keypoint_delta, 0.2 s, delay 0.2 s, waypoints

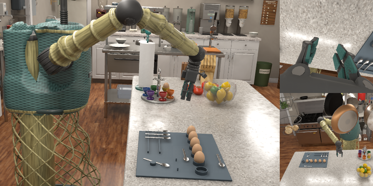R 268 522 1793, -16 99 3, -11 1 -99, 54. Base. Camera 665, 1 28 96, 100 -4 0

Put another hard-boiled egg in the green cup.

R498499448511500500498500502 B500500500
